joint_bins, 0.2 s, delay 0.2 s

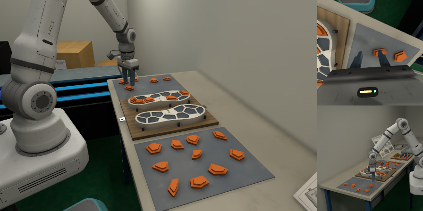R joints -22 23 115 0 42 16, 494 177 49, 0 0 -100, -11 99 0, 46. Torso joints 464. Base. Camera 27 -656 456, 54 68 -50, 79 -61 2

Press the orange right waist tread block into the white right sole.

126 134 124 129 126 132 107 128 128 128 128
